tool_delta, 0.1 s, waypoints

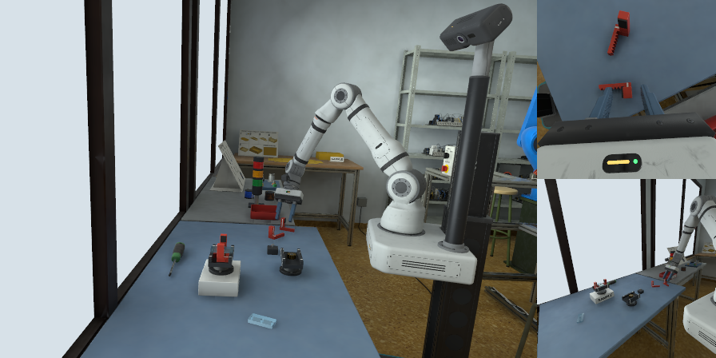R 88 423 1443, -19 85 -50, -94 0 35, 46. Base. Camera 469, 1 18 98, 100 -6 0

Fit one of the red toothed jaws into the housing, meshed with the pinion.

R497500510500500500500 B500500500
